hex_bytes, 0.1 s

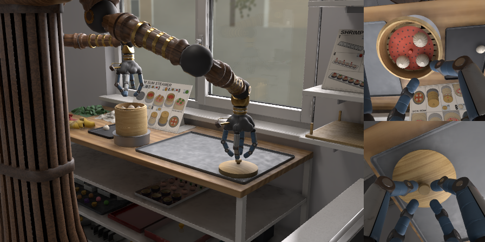R 244 584 1718, 0 100 0, 31 0 95, 41, tips 0 -31 179, 31 0 179, 0 30 179, -30 0 179. L -282 409 2209, 0 100 -3, -100 0 2, 38, tips 0 29 179, 146 0 158, 0 -29 179, -146 0 158. Base. Camera 670, 0 25 97, 100 0 0

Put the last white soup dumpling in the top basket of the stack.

800800800800800800CA480080080080080080080080080080080080076F8847CF800800800CD7800800800800800800800800800800800800800800800
